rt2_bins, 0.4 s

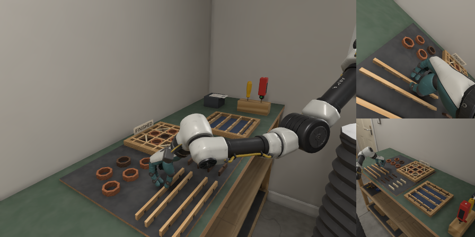R 655 -220 48, 0 0 -100, 72 -69 0, 12, tips 15 33 124, 23 61 125, 6 60 126, -10 40 66, -21 39 59. Base. Camera 713 313 469, -19 -91 -36, -98 21 -2

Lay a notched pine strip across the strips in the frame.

0 129 128 116 128 129 128 221 128 128 128 128 128 128 128 128 128 128 128 128 128 128 128 128 128 128
